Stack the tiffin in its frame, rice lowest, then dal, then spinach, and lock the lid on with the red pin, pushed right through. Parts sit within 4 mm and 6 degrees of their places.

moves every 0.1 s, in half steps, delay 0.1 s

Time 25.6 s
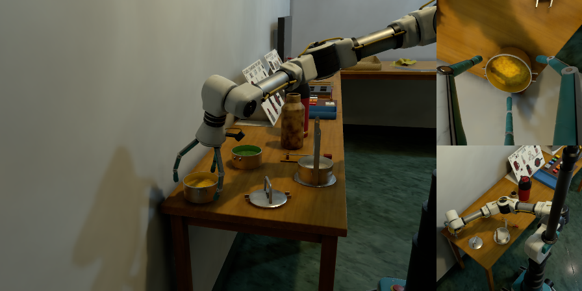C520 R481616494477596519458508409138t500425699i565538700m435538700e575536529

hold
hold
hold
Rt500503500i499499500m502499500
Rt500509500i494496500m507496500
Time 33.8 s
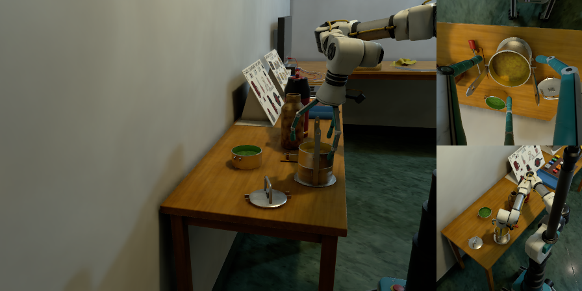C520 R571595518485597521431505427137t500425700i565538700m436537700e598523593

R460464477502516494500
R427472472502522496500
R394482484497528501500
R374494506495528507500
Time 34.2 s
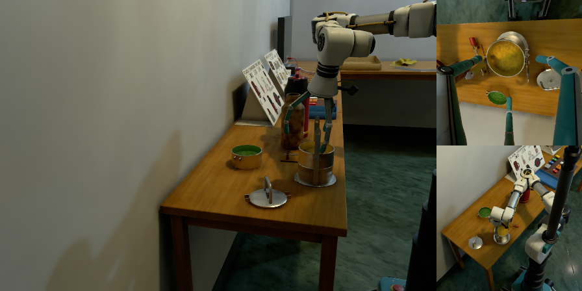C520 R563589515489597523425507434138t500424700i565538700m435538700e593516588

R368504540493526512500
R373514566492524514500
R384520590490520513500e534510538
R395524606490518513500e542510546
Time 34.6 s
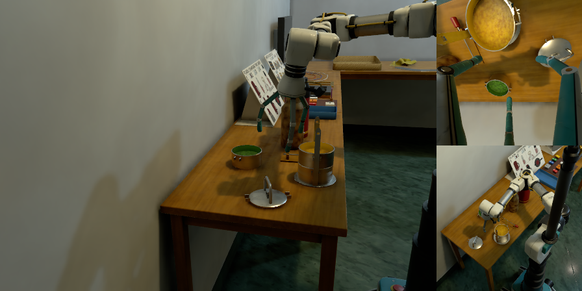C520 R542591521488597520416501446138t500424700i565538700m435538700e592516587

R407526615490516513500e549524549
R417526617491514511500e549530544
R430524610492510510500e543526537
R445522594494508508500
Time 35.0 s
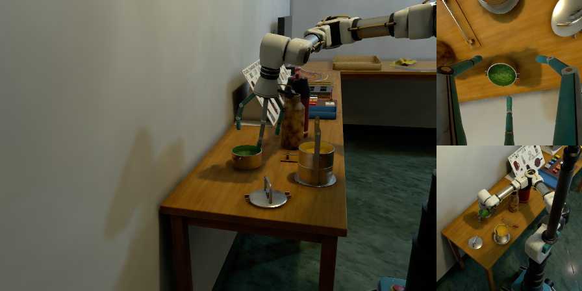C520 R525595540484598516411493455138t500424700i565538700m435538700e599519594

R462516571495506507500
R475510548
R485504526
R494500510499502502500
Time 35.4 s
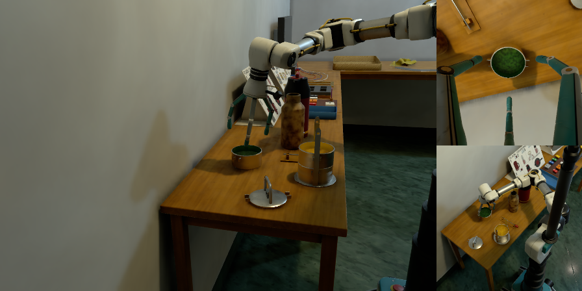C520 R518598552482598513410489458138t500424700i565538700m435538700e603521598

hold
hold
hold
hold
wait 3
